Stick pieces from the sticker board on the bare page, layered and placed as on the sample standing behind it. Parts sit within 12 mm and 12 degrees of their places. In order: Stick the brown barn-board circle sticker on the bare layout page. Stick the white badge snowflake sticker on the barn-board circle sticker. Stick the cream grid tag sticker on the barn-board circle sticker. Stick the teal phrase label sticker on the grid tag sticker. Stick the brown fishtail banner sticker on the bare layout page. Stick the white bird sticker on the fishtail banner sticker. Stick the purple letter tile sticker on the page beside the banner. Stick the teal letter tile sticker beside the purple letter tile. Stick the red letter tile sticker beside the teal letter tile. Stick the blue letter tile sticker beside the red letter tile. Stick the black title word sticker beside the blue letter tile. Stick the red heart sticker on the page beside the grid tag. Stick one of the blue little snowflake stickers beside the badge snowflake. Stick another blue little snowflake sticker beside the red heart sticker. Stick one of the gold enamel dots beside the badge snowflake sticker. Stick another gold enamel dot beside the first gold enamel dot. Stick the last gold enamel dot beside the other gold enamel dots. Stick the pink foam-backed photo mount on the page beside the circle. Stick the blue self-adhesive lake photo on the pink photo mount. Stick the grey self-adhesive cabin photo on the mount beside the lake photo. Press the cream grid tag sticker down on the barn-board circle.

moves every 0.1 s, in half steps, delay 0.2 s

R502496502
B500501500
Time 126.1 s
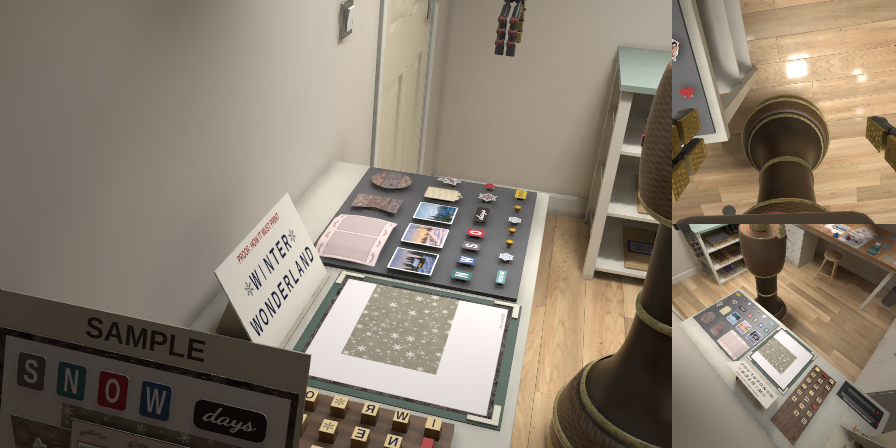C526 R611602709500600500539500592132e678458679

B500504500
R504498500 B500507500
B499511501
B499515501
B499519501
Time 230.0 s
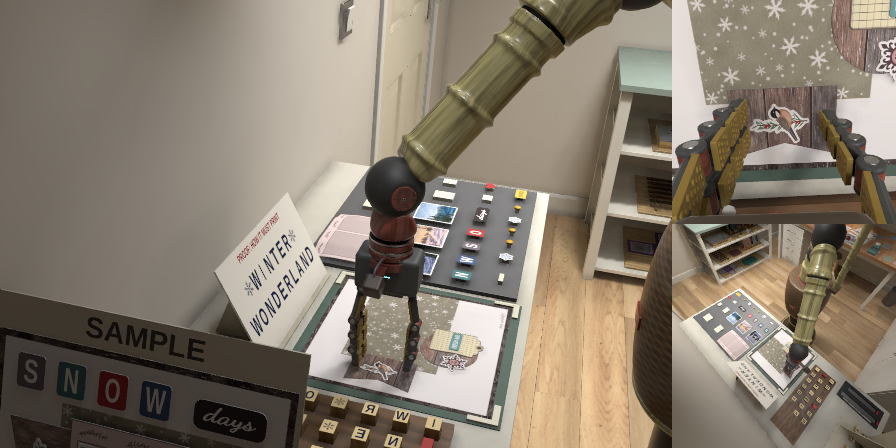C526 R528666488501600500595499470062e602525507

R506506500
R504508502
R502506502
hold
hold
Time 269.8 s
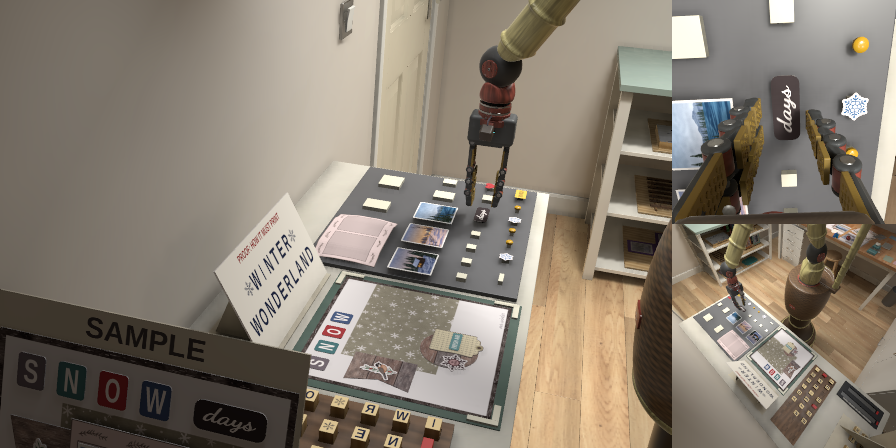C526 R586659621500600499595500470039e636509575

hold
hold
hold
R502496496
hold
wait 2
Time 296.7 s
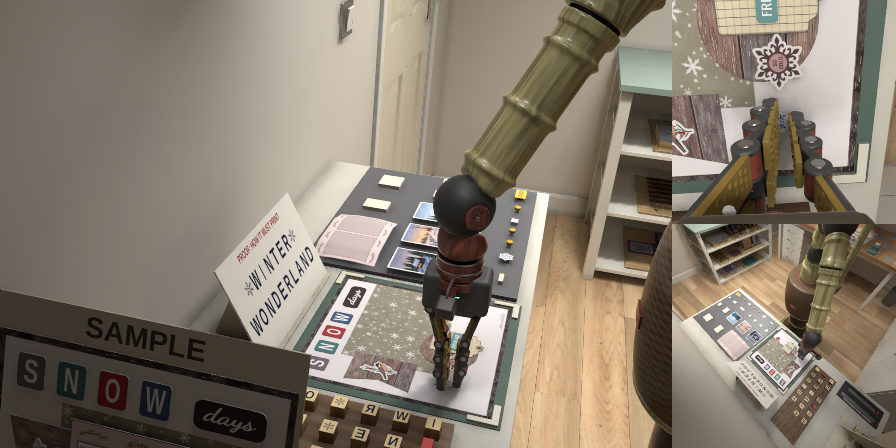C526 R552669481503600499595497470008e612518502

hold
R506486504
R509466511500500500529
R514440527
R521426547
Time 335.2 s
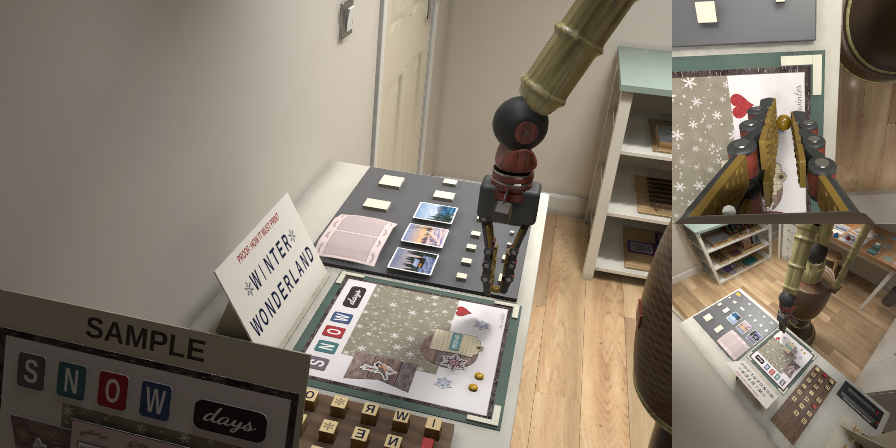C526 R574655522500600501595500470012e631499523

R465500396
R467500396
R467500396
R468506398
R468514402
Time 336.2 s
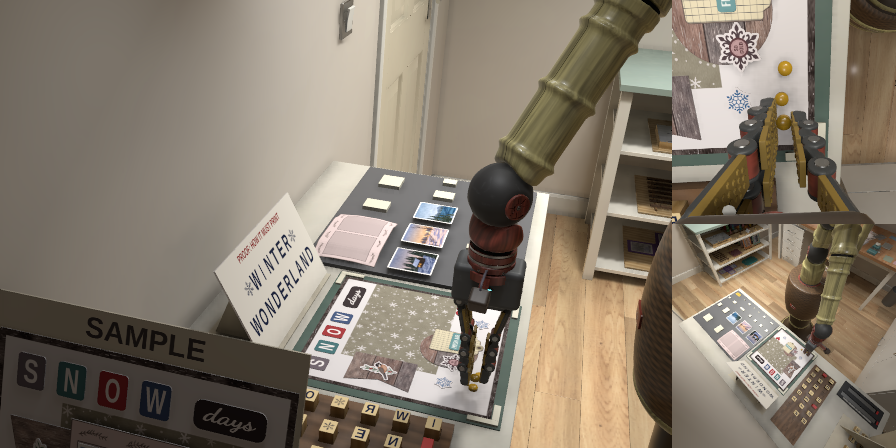C526 R559665473501600501595499470012e618514498

R502510500
hold
hold
R502496500
hold
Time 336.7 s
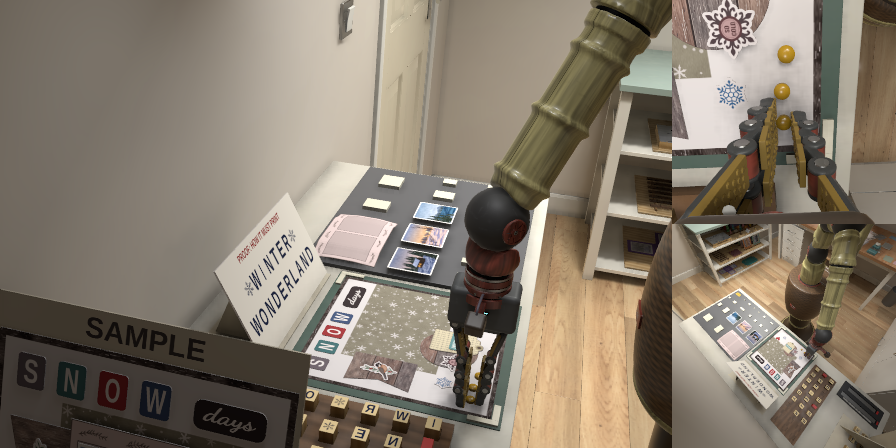C526 R558669472500600500595500470012e616516497

hold
hold
R502496502500500500510
R502496502500500500508
hold
hold
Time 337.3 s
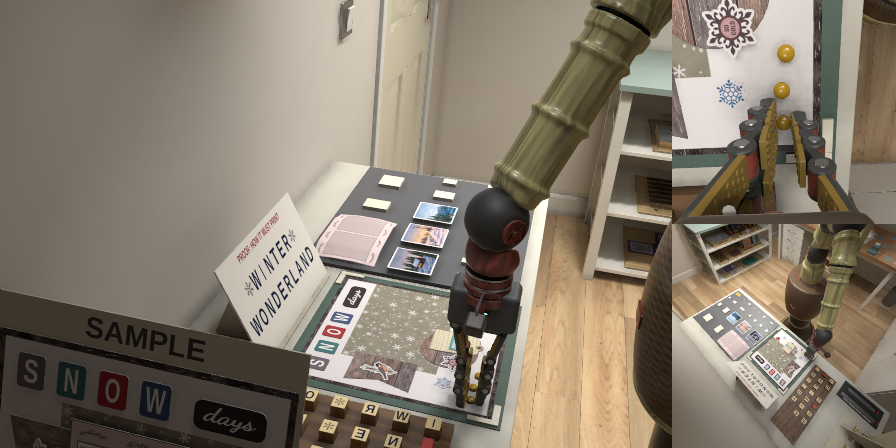C526 R558669472500600500595500470012e616516497

hold
hold
hold
R500484506
R501466512500500500514
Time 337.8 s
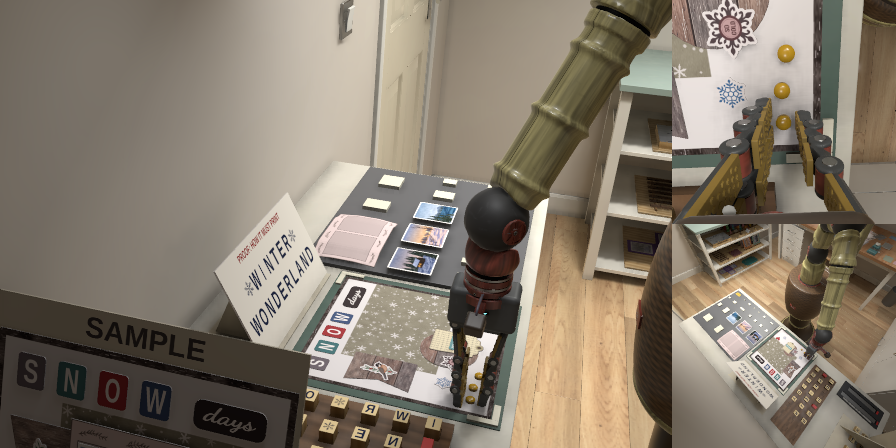C526 R558669472500600500595500470020e616516497

R496444528500500502500
R493430549502500506500
R487438575502500508500
R482460595502500508500
R479484608502500506500
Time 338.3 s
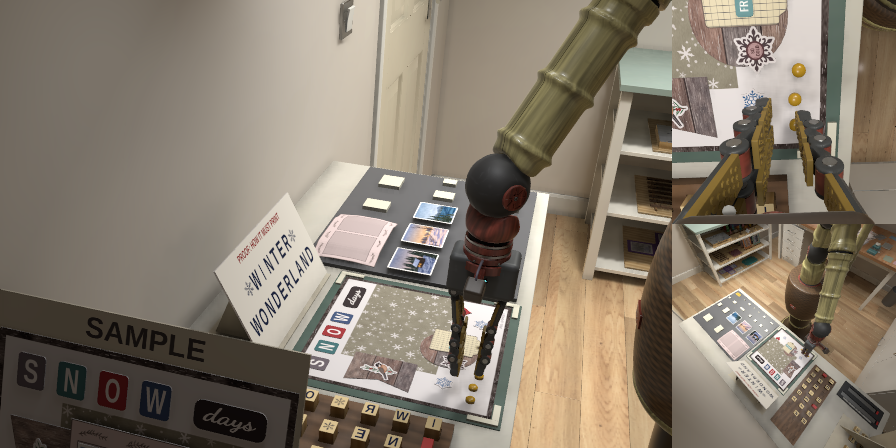C526 R556656481496600501595504470021e623507504

R477494612502500506500
R477498612504500508500
R479498612504500508500
R479498612504500508500
R479498612504500508500
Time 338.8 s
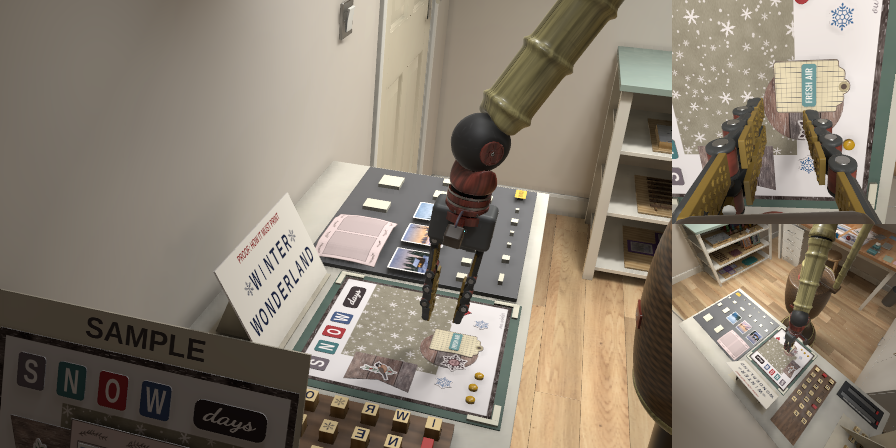C526 R550654510490600502595510470034e623505518

R479498612504500508500
R479498612504500508500
R477498612503500510500
R477498612503500510500
R477496612504500508500
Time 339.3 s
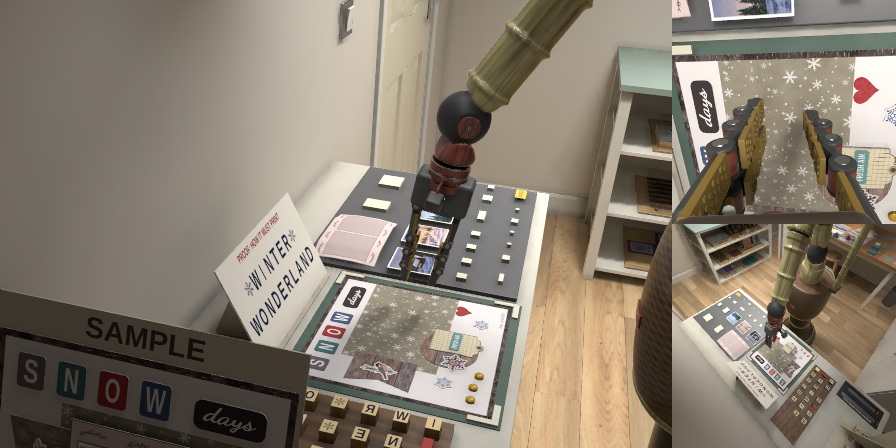C526 R543654539484599504594517470034e621505532

R479498612504500508500
R479500612504500508500
R479504612504500508500
R477510608504500508500
R478518604504500508500
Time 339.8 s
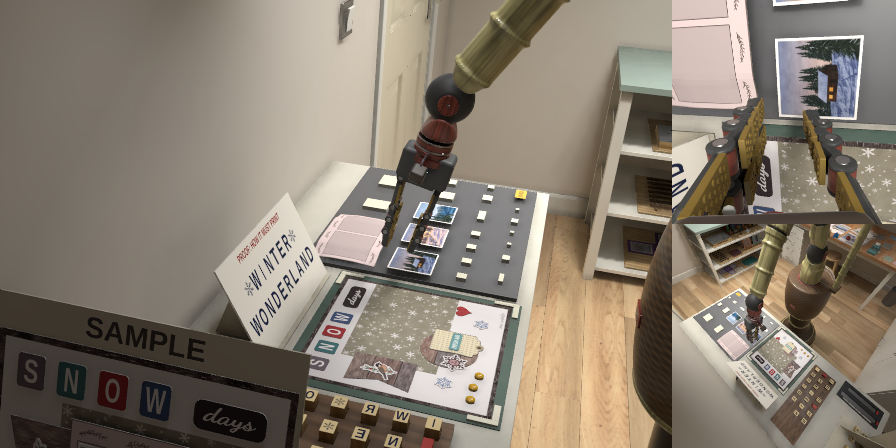C526 R537655568477597507593524471034e620508546

R483520585505500510500
R488518563503500510500
R494510534
R499502514
R502498500502500502500
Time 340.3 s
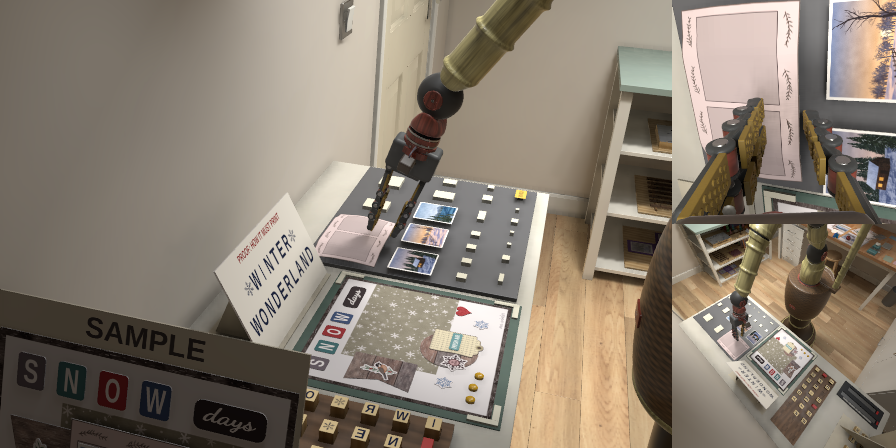C526 R533660588471595508591530472034e617514556

hold
hold
R502510498
R502522498
R502524498
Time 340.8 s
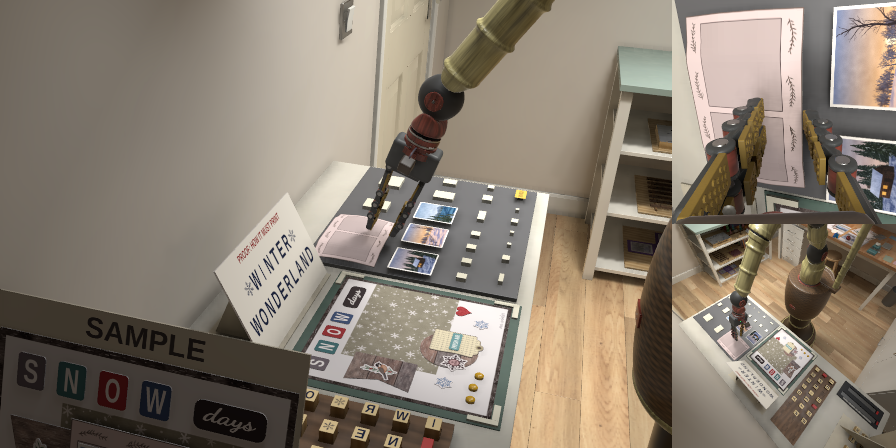C526 R532660588470595509591531472034e617515556

R498514500
R496506502
R494500504
R494496504
R496494502
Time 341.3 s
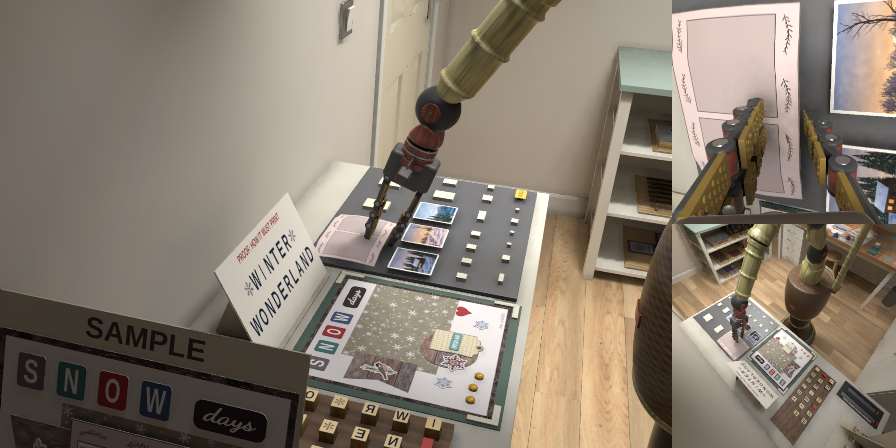C526 R531665588470595509591531472034e614518557

R498490500
R500486500
R502482500
R500478502
R498478502
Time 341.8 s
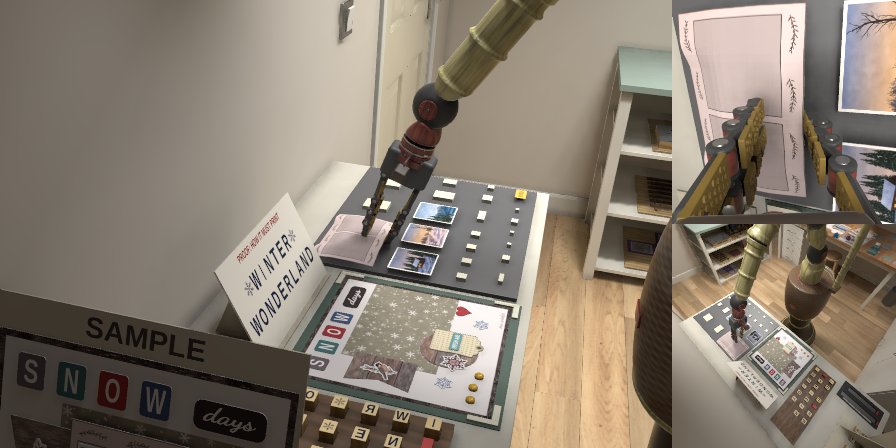C526 R530663588470595509591531472034e615517556

R496480502
R492482502
R490484505500500500466
R492488504
hold
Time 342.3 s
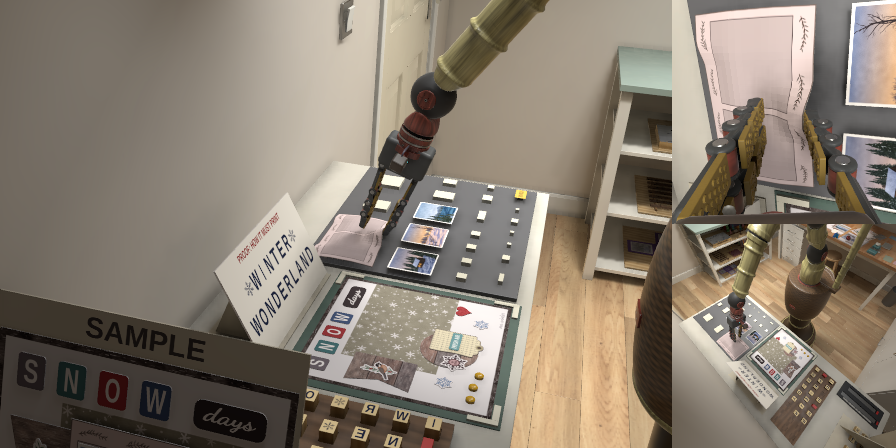C526 R528659588470595509591531472034e615515556

hold
hold
hold
hold
hold
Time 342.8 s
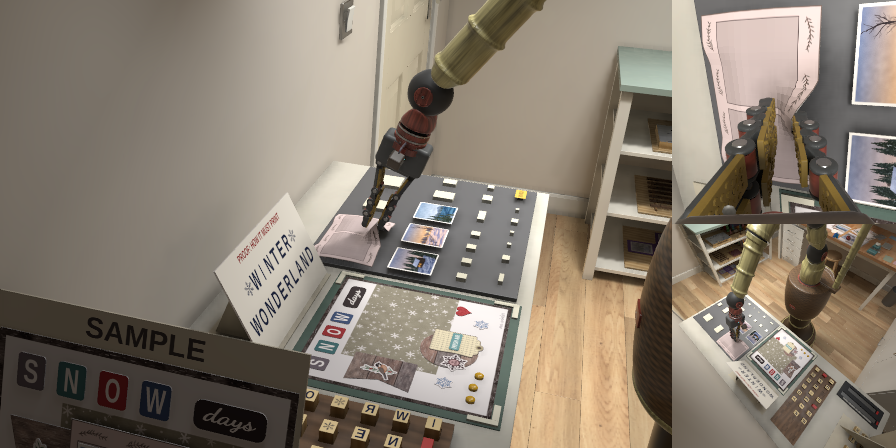C526 R528658589470595509591531472005e615515556

hold
hold
hold
R504486500
R504468500
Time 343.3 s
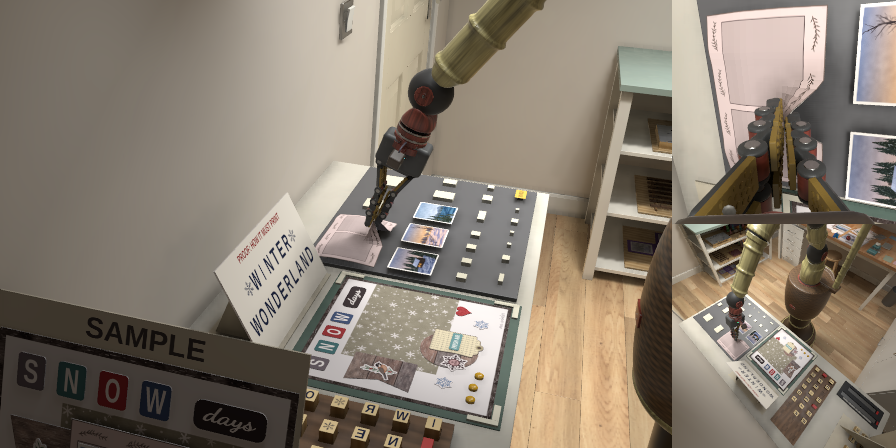C526 R528658589470595509591531472001e615515556

R500438500
R502418500
R506398496
R509396487
R515424453
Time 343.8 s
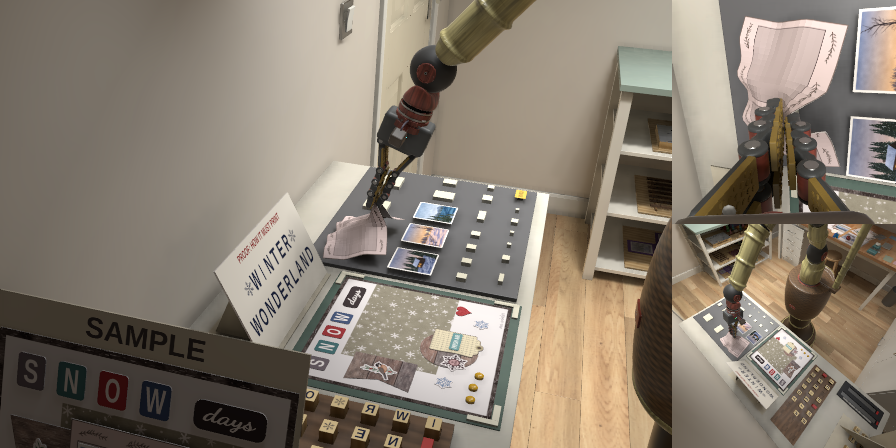C526 R528642588470595509591531472000e622506553

R519462419
R505490393
R485496387
R475498387
R475496389
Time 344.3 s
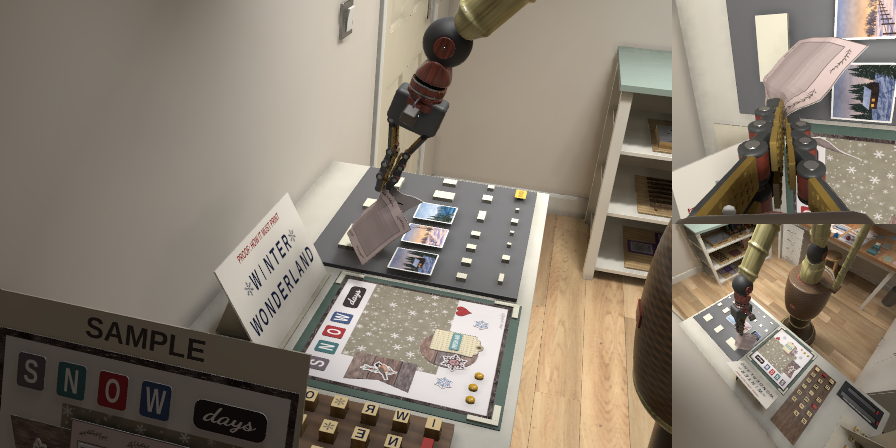C526 R529632568470595510591531472000e628499542

R477496389
R479496389
R479504391
R480512397
R485524415
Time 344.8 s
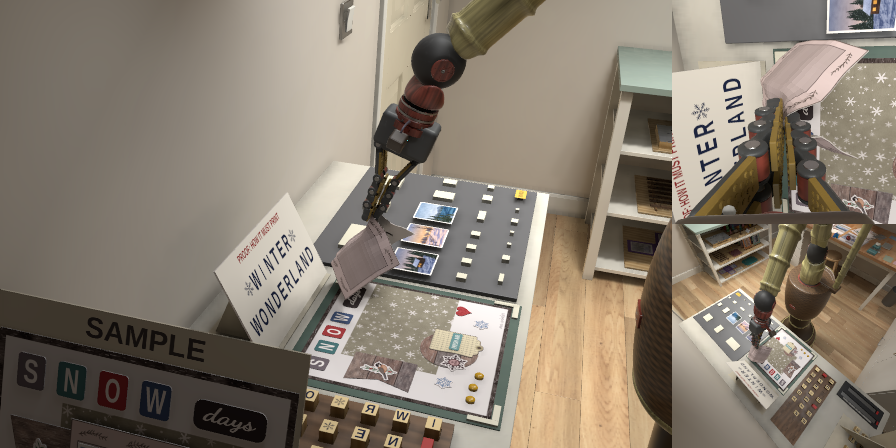C526 R523632538471595510591531472000e625500529

R494530438
R516528463
R535520480
R545514489
R546514491500500500500
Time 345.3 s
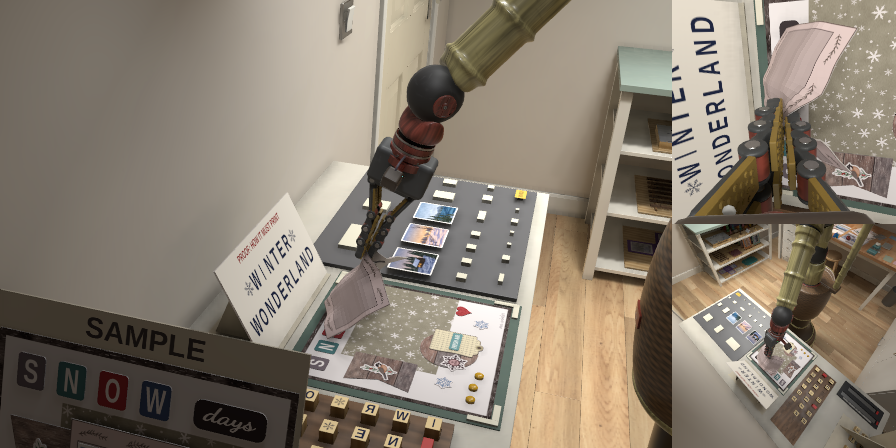C526 R522639523471595509591531472000e621504523

R543516489
R541518487
R541518487
R541520489
R538524492498500494500
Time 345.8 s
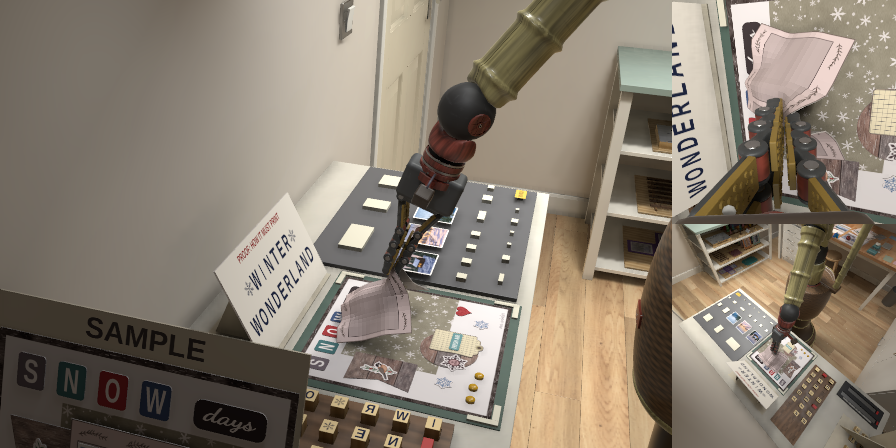C526 R534645519470595509591531472000e626503521

R532528492497500490500
R524532495495500488500
R520534495495500488500
R518534497495500488500
R514532499497500490500
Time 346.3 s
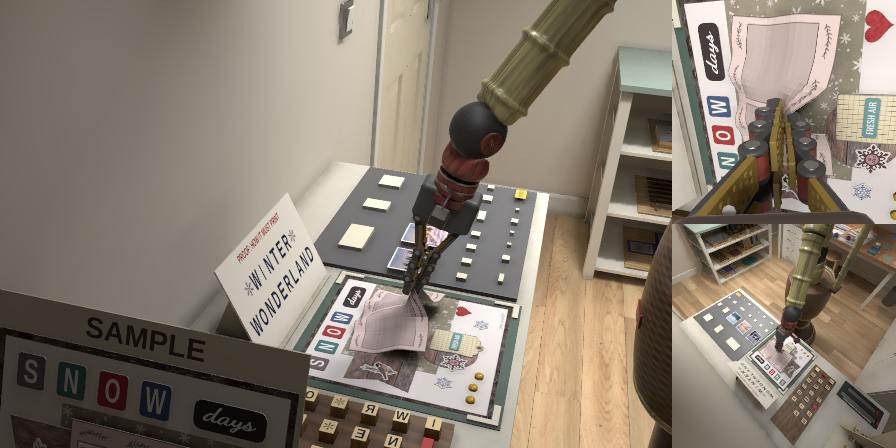C526 R541653517478597507593523471000e623505520

R510526499497500490500
R506518500495500490500
R504510502
R506508502
R508504502500500498500
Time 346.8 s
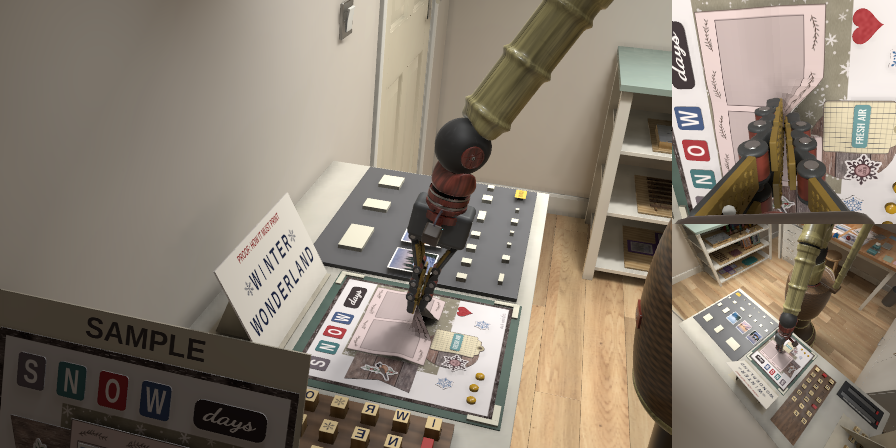C526 R542660517486599504594515470001e617509521

R506502500
hold
hold
R502498502500500500500
hold
hold
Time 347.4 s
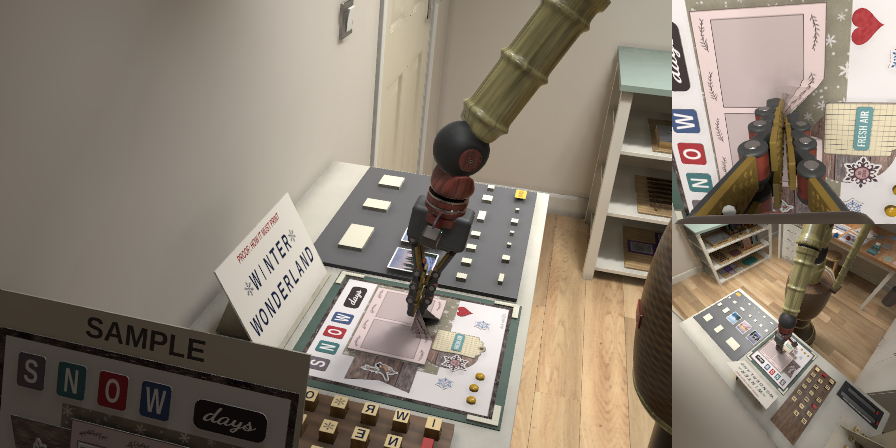C526 R543661517486599504594514470001e617510521

hold
R502496502
hold
hold
hold
R502496502500500500514
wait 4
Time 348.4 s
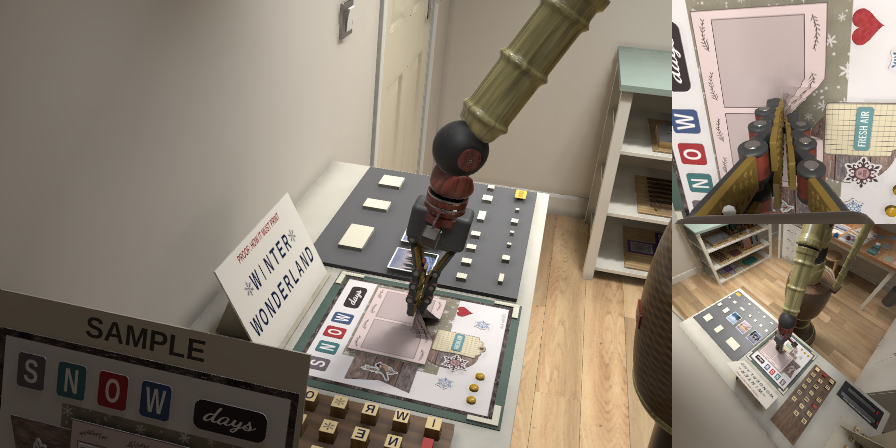C526 R543661517486599504594514470005e617510521

hold
R504498500500500500536
R508508500498500494500
R512516497497500490500
R512520499497500488500
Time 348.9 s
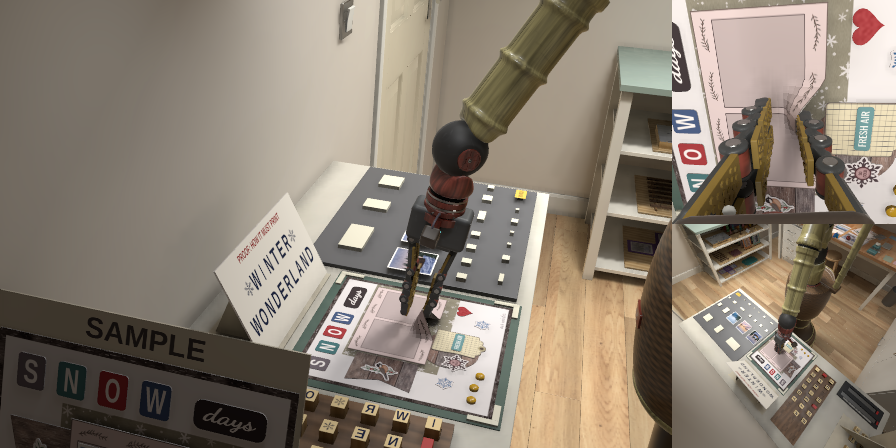C526 R543661517487599504594514470026e616511521

R512518497497500488500
R512516499495500488500
R512514499495500488500
R506510500
R504506500
